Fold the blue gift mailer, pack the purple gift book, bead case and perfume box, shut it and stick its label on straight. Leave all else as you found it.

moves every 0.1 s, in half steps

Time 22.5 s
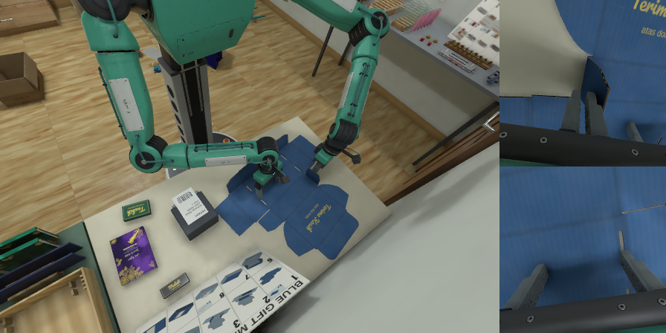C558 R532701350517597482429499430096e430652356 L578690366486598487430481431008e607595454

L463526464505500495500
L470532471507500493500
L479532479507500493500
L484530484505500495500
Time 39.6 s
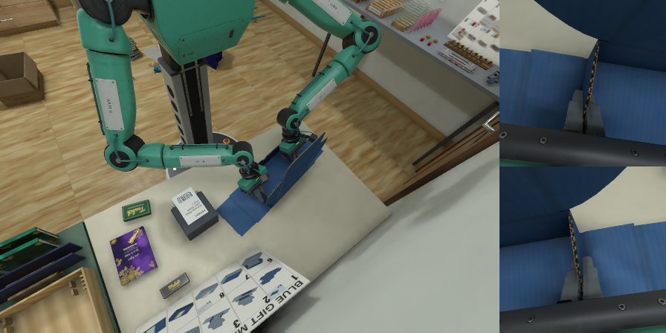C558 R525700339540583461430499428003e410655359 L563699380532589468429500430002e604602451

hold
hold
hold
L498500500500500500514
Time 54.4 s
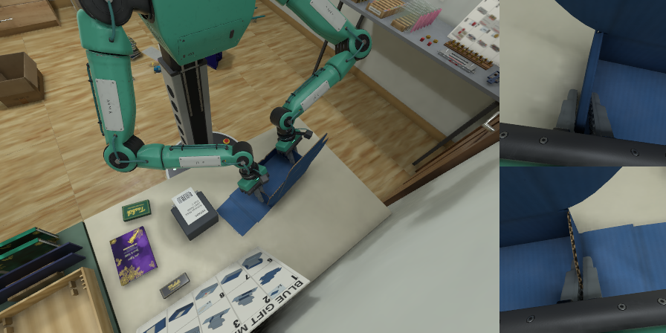C558 R524700339540584462432500427003e409654358 L562696382541587472435507425015e601611455

L503528507e490512486
L503530508
L503534508
hold
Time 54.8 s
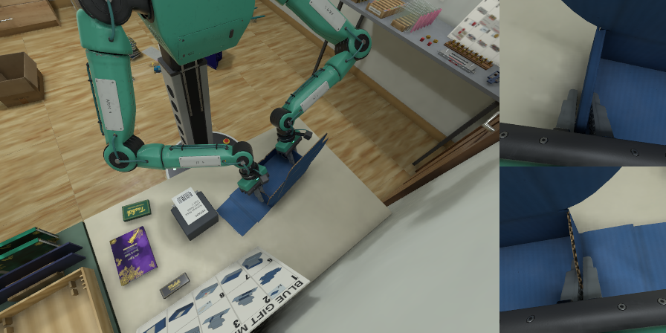C558 R524700339540584462432500427003e410654358 L562697382541587473435507424016e601611454

hold
hold
R500500500500500500500
hold
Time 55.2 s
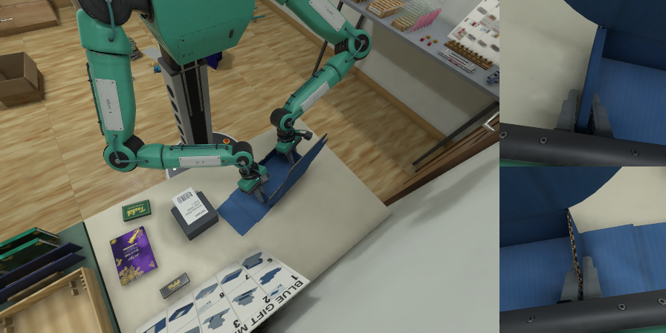C558 R524700339540584462432500427003e410654358 L562698382541588474435507424015e601611454

hold
hold
R500500500
hold
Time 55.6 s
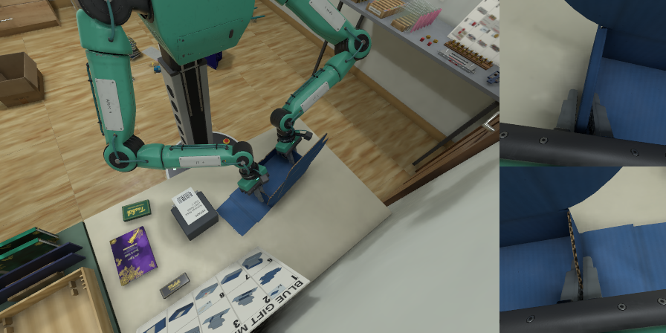C558 R524700339540584462432499427003e410654358 L562698383541588474435508424015e601611454

L503528505
hold
R500500500500500500515 L503528505499498492514
R500500500500500500509 L503530505499498492505
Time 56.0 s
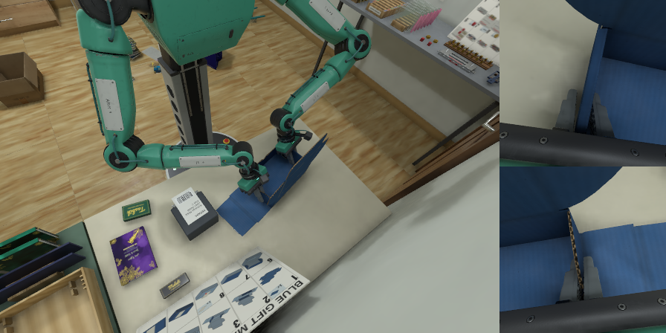C558 R524699339540584462432499427015e410654358 L562698383541588475436508424027e601611454

hold
hold
L504526503495500491500
hold
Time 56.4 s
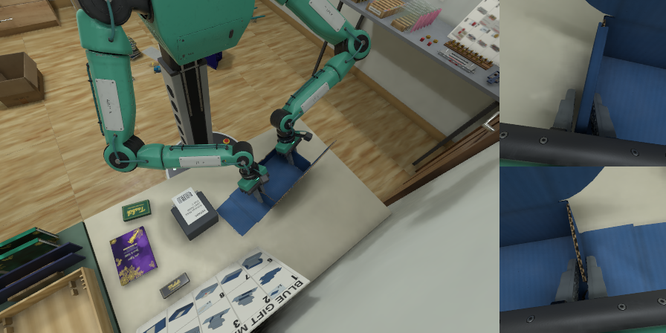C558 R524699339539584462432499427012e410654358 L561698383540588476436508424020e601611454

hold
hold
L504518503495498491492
L504510503
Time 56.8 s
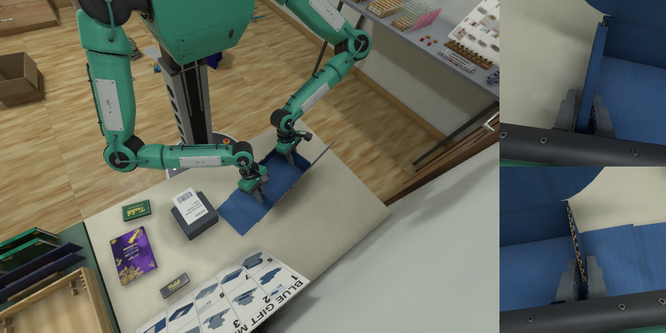C558 R524699339539584462432499427012e410654358 L561698383540588476436508424016e601611454

L504502503
L504496503
L504496503495500491494
L504498501
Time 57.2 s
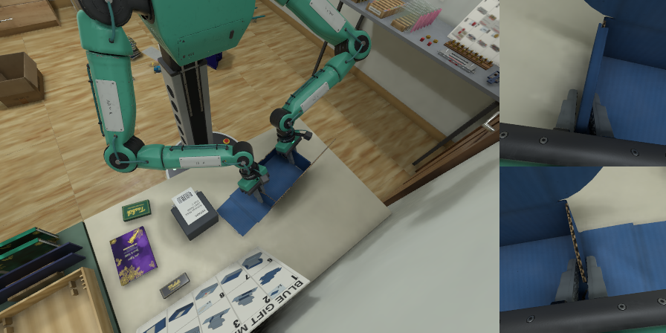C558 R525699339539584463432500427012e410654358 L562698383541587474436508424015e601611454

hold
hold
L502508500
L502516500
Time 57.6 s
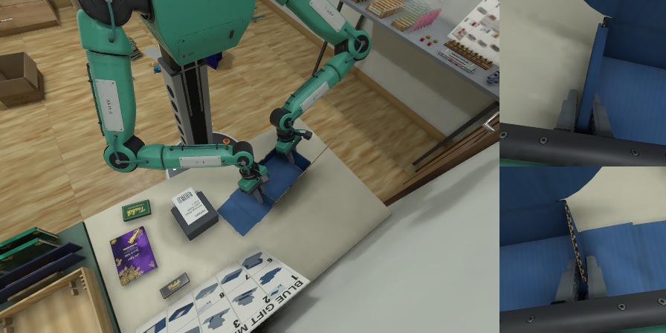C558 R525699339539584462432499427012e410654358 L562698383541588474436507424015e601611454

L502522500
L504526503
L502526502
hold
hold
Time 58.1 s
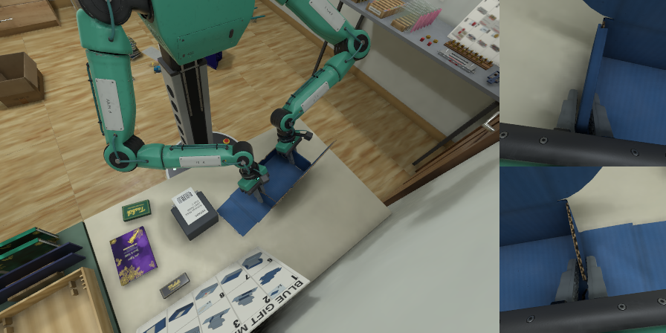C558 R525699339539584462432499427012e410654358 L562698383540588474436507424015e601611455

L502530502497500492514
L502532502497500492505
hold
hold
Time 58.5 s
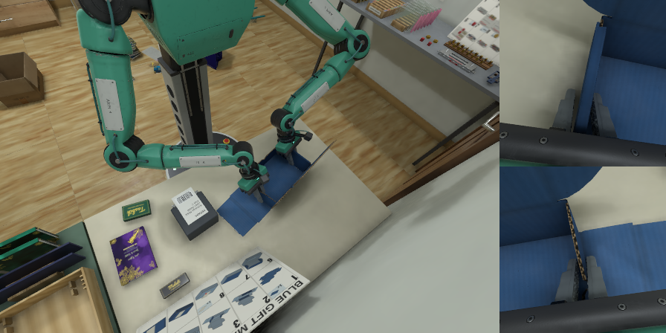C558 R524699339539584462432499427012e410654358 L561698382539588474435506425021e601612455

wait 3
L505520505499496490491
L505512505e492508487
L505504505
L504496503497498490500
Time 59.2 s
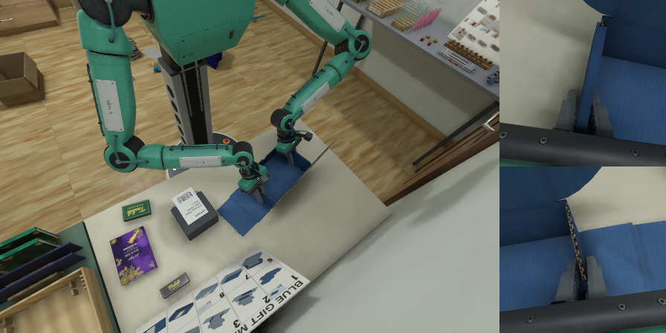C558 R524700339539584463432500427012e410655358 L561698383540588475435507424017e601611454

L504494503497498490494
hold
hold
L502502500
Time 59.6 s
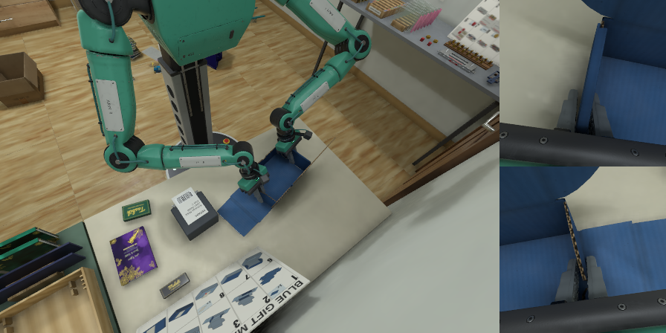C558 R525699339539584463432500427012e410654358 L562698383541587474435508424015e601611454

L502508500
L502516500
L502522500
L502526502
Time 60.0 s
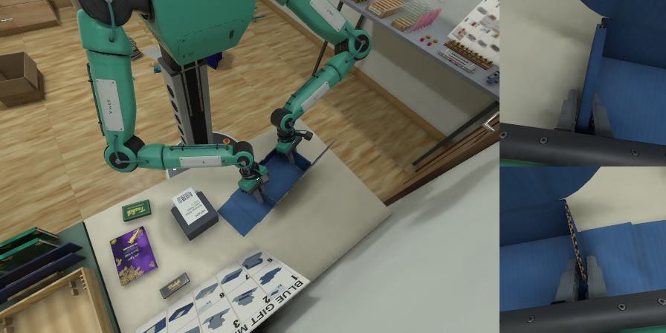C558 R525699339539584462432499427012e410654358 L562698383540588474435507424015e601611455

L502526502
L502526502
hold
hold
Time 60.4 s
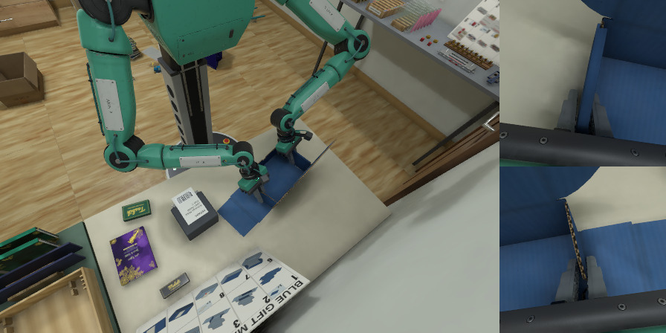C558 R525699339539584463432499427012e410654358 L562698383540588474435508424015e601611454

hold
hold
hold
hold
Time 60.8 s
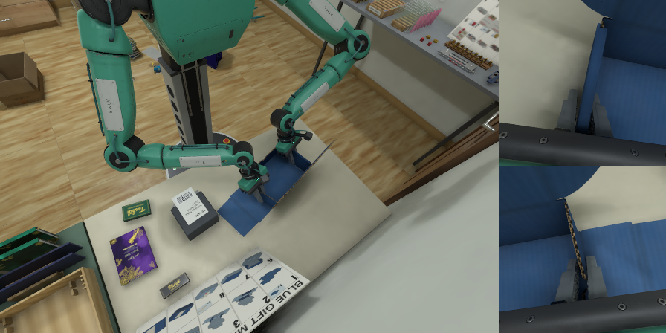C558 R525699339539584463432499427012e410654358 L562698383541588475436508424015e601612454

hold
hold
hold
hold
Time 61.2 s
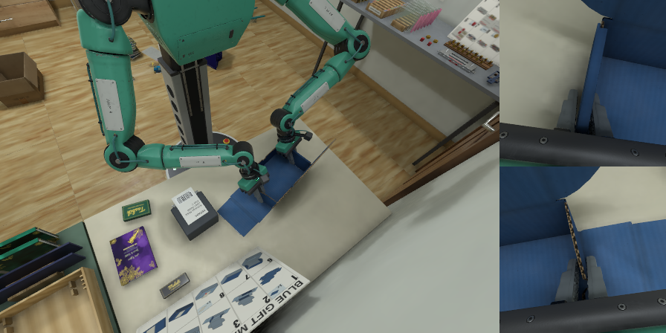C558 R525699339539584462432499427012e410654358 L562698383541588475436508424015e601612454

R498496502498500498500 L502518502497500492514
R495492503 L502514502497500492505
R495492503 L502508502
R500494502498500498500 L502504502
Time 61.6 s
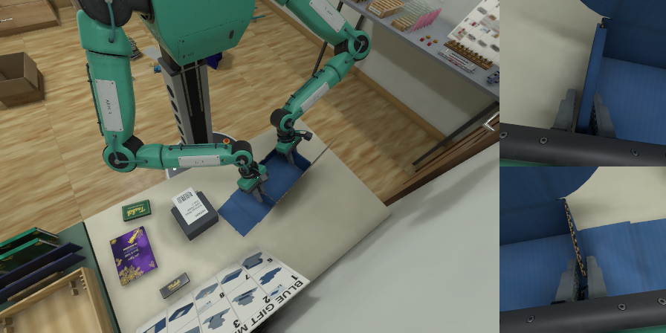C558 R524699339540583462432500427012e409655358 L562698383541588475435508424020e601612455

L500504502497498493500
hold
L500506502
hold
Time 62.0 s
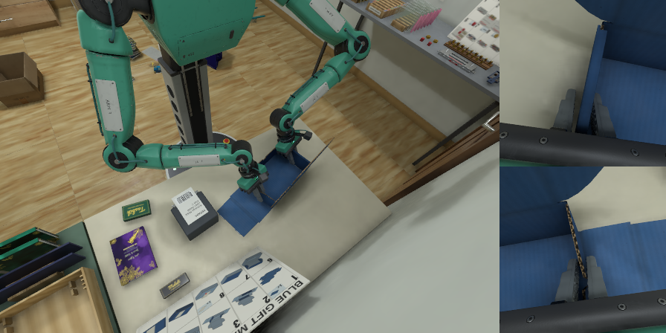C558 R524698339541583462432500427012e409655359 L562698383542587475436509424020e601612454

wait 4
R498498502
hold
hold
hold
R500500502500500500488
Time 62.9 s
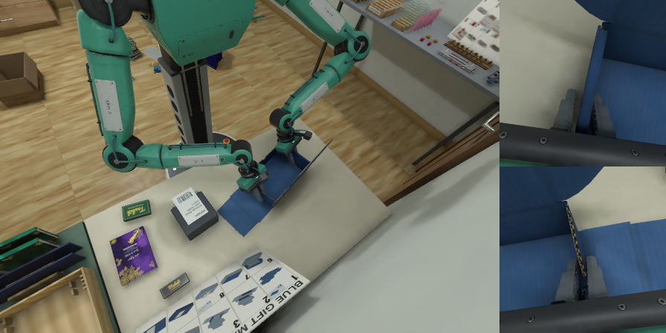C558 R524698339541583462432500427012e409655359 L562698383542587475436509423020e601612454

hold
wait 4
R498502500
R498506500
R498510498
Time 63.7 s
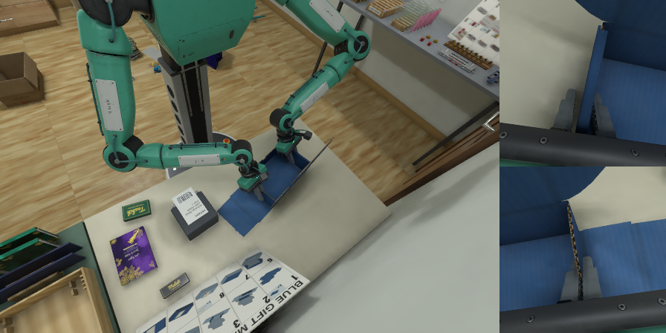C558 R524698339541583462432500427003e409655359 L562698383543587475436509423020e601612454

R498514498
hold
R498516498
hold
L498506502
hold
L499506504501498494503e495500489
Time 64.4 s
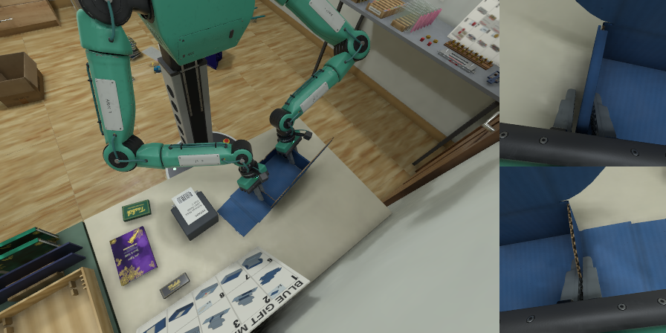C558 R524698340541583462432500427003e409655359 L562698383542587475436509423020e601612454

L503506508505496491500
L505506509506494489500
L501506506503496492500
L501510506
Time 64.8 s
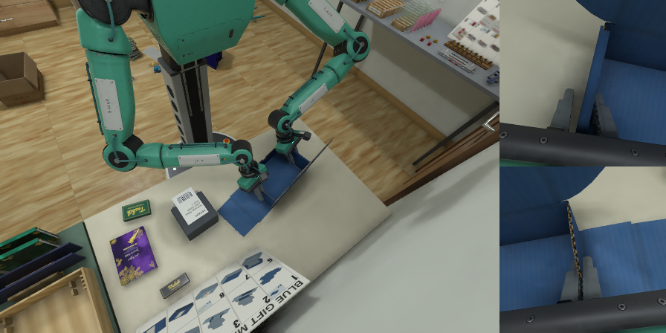C558 R524698339541583462432500427003e409654359 L563697384546586479439514422024e600612452

L503514508
L503518510
L503524510
L504528513
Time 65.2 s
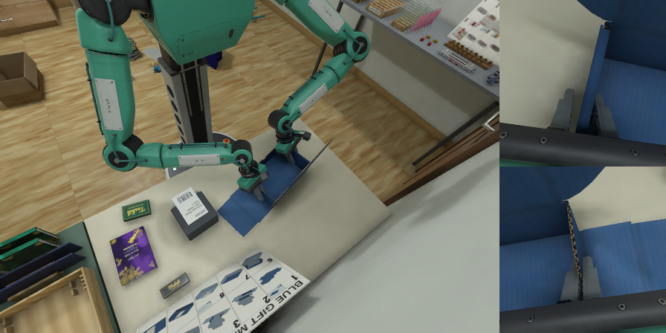C558 R524698339541583462432500427003e409654359 L563698384546586478438513422024e600612452

L504530515
L504532515
hold
hold
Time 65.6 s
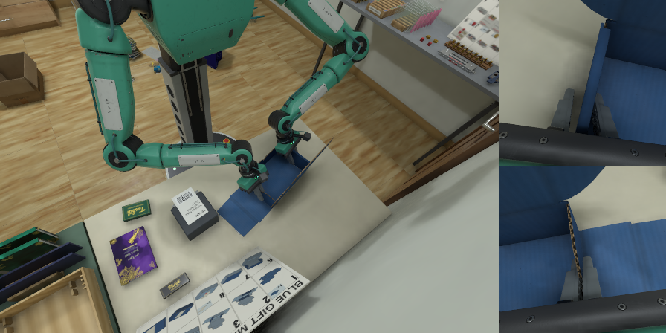C558 R524698339541583462432500427003e409654359 L562698384545587479439513422024e600612452

hold
L506528515501500494532
L505518511
L503508508501500496500
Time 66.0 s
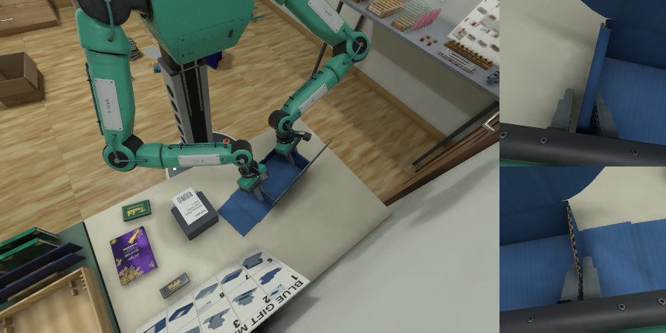C558 R524698339541583462432500427003e409654359 L562698384545587479439513422024e600612452

L499498504498500498500
L498486500498502502500e506488499
L492478489498508514500
L487474480499510522500
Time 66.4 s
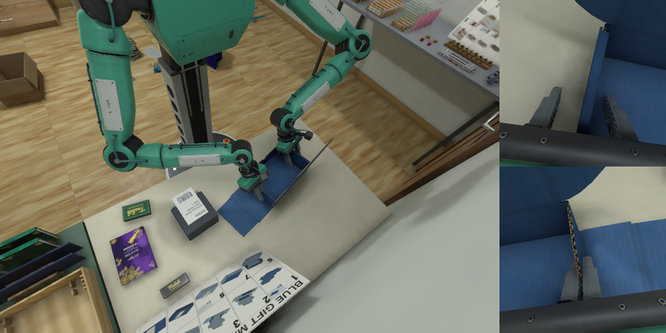C558 R524698340541583462432500427003e409655359 L562696383540589478436510424056e602610453

L490482484500508516500
L495492493
hold
hold
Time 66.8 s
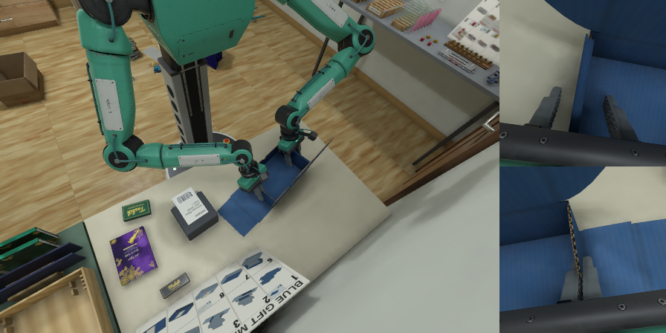C558 R524698340541583462432500427003e409655359 L560694381532592477433505426056e603608455

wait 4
L500500498
hold
hold
hold
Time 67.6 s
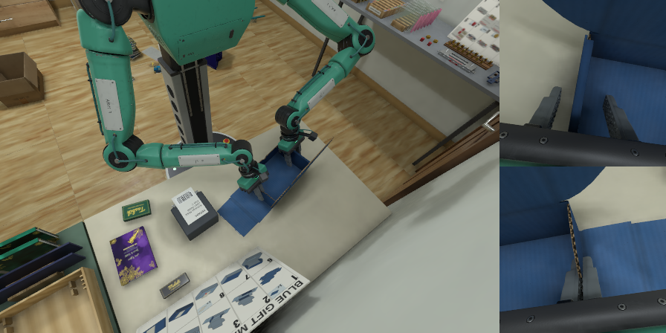C558 R524698340541583462432500427003e409655359 L560694381532592477433505426056e603608455

R498508500500502500515 L507502505490496482460
R498500502500502500507 L515504508484494467460
L509502507487496476468
R500490502500500500500
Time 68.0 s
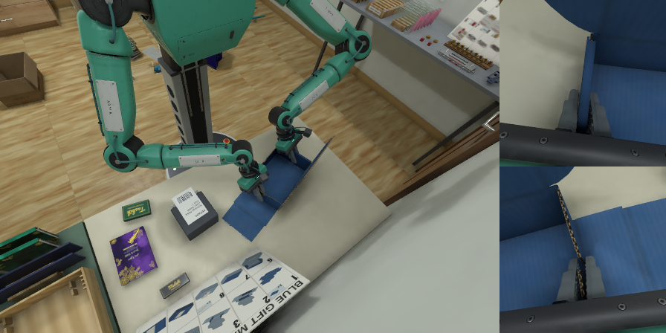C558 R524698339540583462431500428009e409655359 L563694382546584471436508424013e601611454

R495474505509498509500 L501498504
R491452507520498519500
R482438501526500528500 L500506502
R467434491530500533500 L498512502
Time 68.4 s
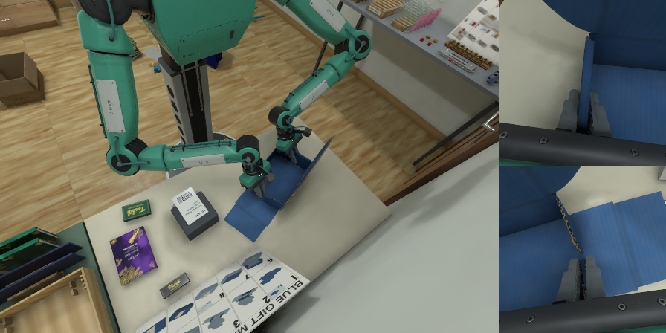C558 R521688340526593475431500427009e414652354 L563695382546584470436508423013e601611455

R444456466530498533500 L497514504e497502493
R425486443526498528500 L499516504
R415506427521500523500 L499516504
R418518426518500519500 L497518506
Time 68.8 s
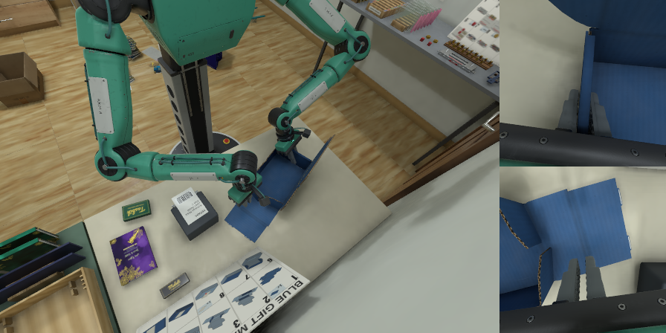C558 R505686327508599493432500427009e411646346 L563697382546584470436508423013e601612454

R426528425512500514500 L499522506
R432538428507500511500 L499524508
R444548439505500507500 L499524506
R458552454503500505500
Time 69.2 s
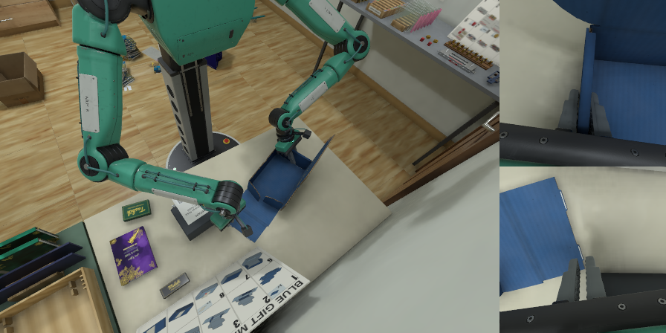C558 R492695313501600500432501427009e403642343 L562697382544585471436507424013e601612455

R477546475
R495536493e502502500
R502526502
R500516502
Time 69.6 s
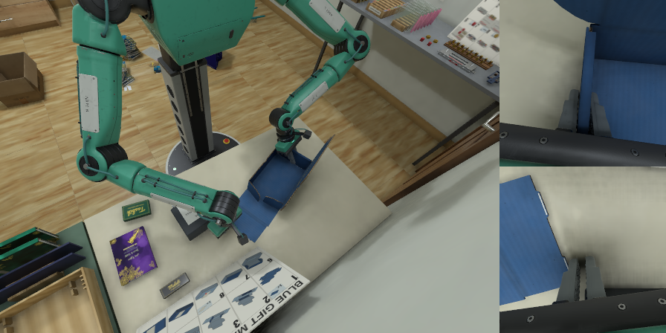C558 R490702311500600500432500427009e402642343 L562698383543586472436507424012e601612455

R500508502
hold
hold
R503498494 L501520504497500492496
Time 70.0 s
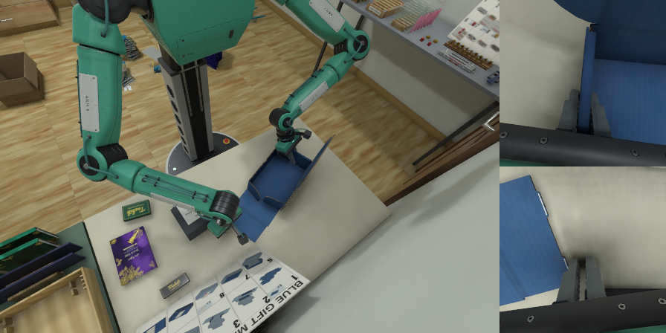C558 R490702311500600499432500427009e403642343 L562698383543586472436507424012e601612455

R508492489502498500500
R521490481500492500500
R534494477500486500500
R537500479500486500500
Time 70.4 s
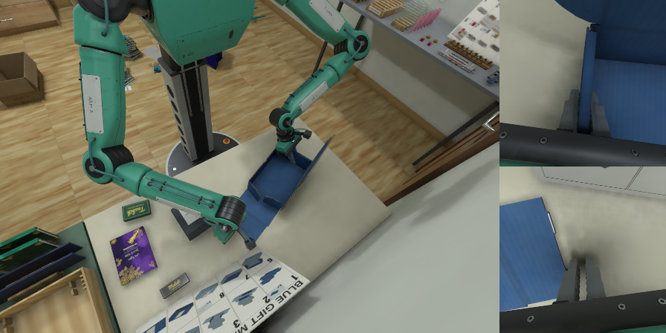C558 R495701306500600500437500422009e408641341 L562698383543586471436507423011e601612455

R531504484500488500500
R517506492
R506508499
hold
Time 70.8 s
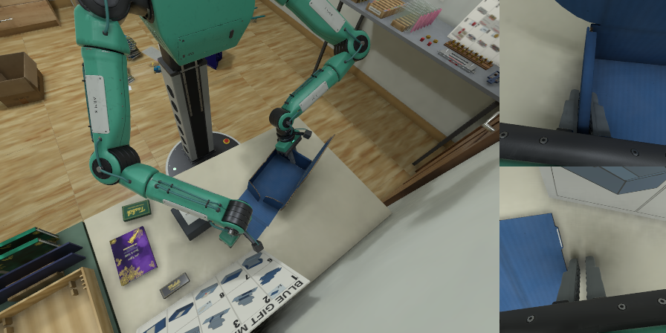C558 R498702305500600500441500420009e413641340 L562698383543586471436507423011e601612455

hold
R505506507
R508504511
R514504516500498498500
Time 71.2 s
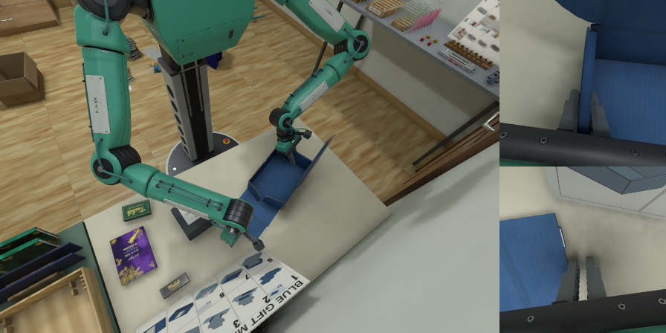C558 R499702306499600500441499420010e413641340 L562698383543586471436506423011e601612455

R512502516
R508502511
hold
R507496509
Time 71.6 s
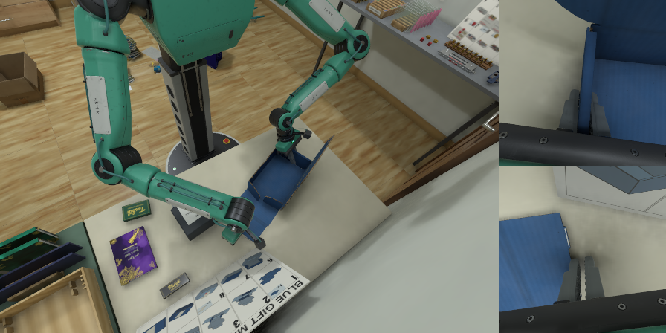C558 R500702306499600499441499419007e414641340 L562698383543586471436506423011e601612455

R507488509
R507476511
R508470513
R512468518
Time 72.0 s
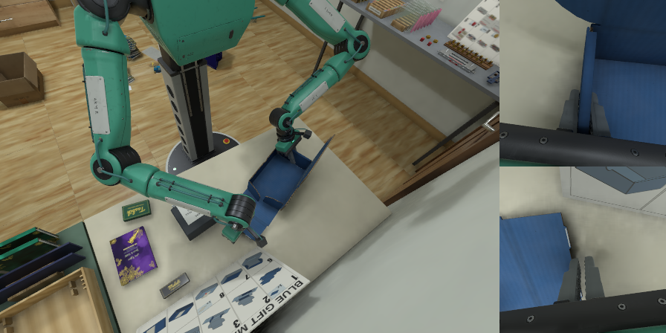C558 R500698307499600499441499419007e413640340 L562698383543586471436506423011e601612455

R512466518
R513468520503500496500
R517472525507500493500
R522484531515498480500
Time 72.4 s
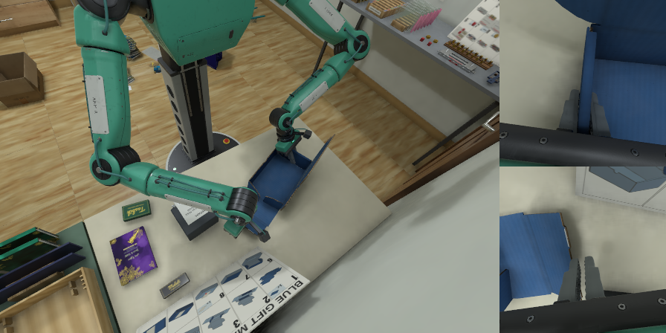C558 R503691310503600502441503420007e414640339 L562698383543586471436506423011e601612455

R525496536523498467500
R518504529518498474500
hold
R503502505
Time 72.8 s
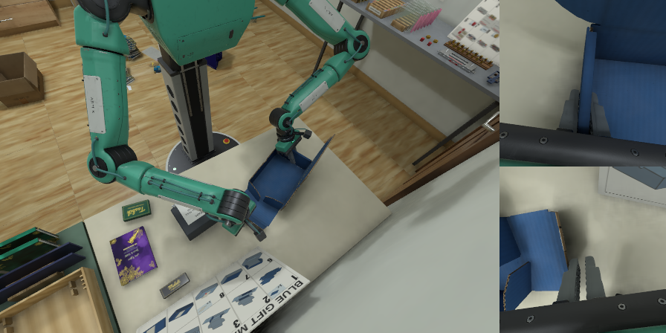C558 R505691314517598511443519420009e410642342 L562698383543586471436506423011e601612455

hold
R500498502500500500500
R489482494495500503500
R477464491491500507500
R481452518485502506500
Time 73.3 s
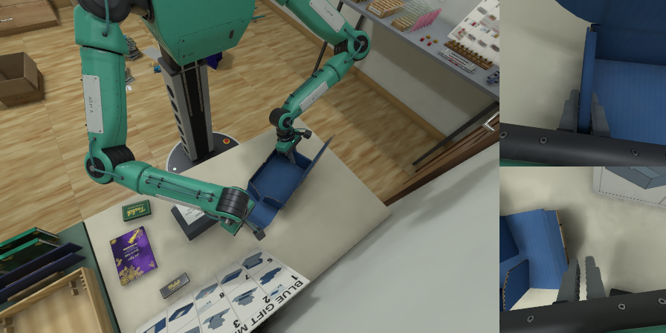C558 R503687313515599508443515419009e408641341 L562698383543586471436506423011e601612455

R496452554483502506500
R512470583485500506500
R525496592489500507500
R526522585493502507500
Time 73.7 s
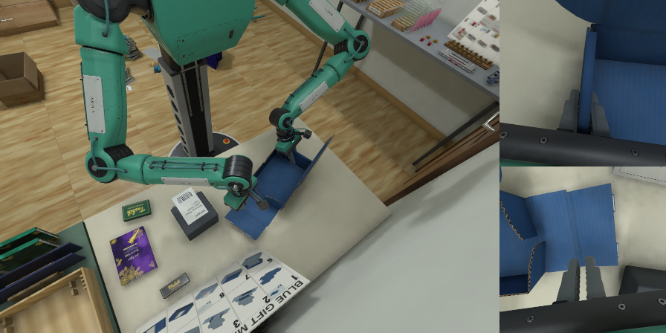C558 R505681328511599496442503419009e409643343 L562698383543586471436506423011e601612455

R521540566497502508500
R512552542501500506500
R509554521503500505500
R522540515505500507500
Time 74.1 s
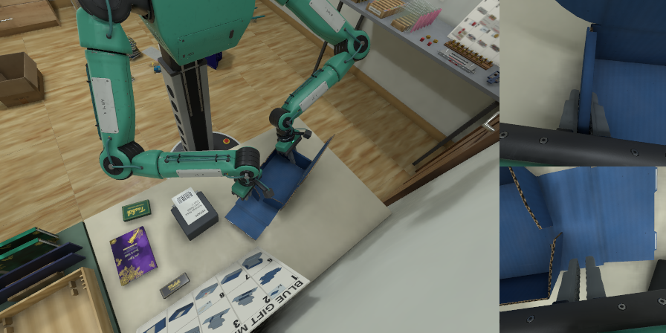C558 R509691338506600496441500419009e414648348 L562698383543586471436506423011e601612455

R538522518505500509500
R549508523505500507500
R550502529505500505500
R541500540e545500508
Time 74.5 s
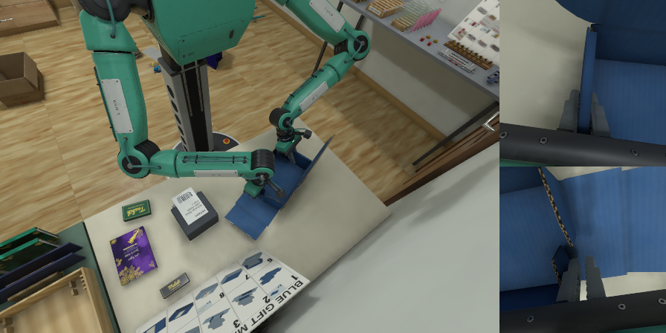C558 R518694343500600500441500419009e426649351 L562698383543586471436506423011e601612455

R527498550e531504512
R513498552
R503500551
R494500544
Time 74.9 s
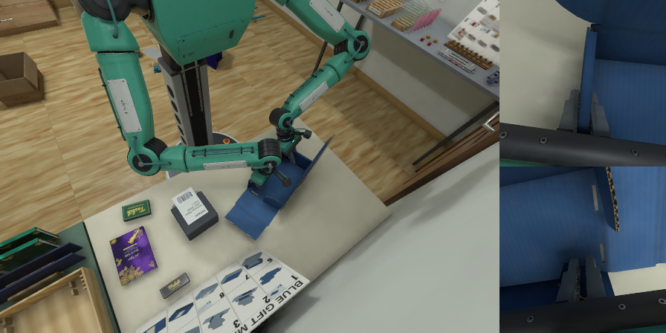C558 R522694353500600500441500419009e430650354 L562698383543586471436506423011e601612455

R489500535
R491500519
R495500507
hold
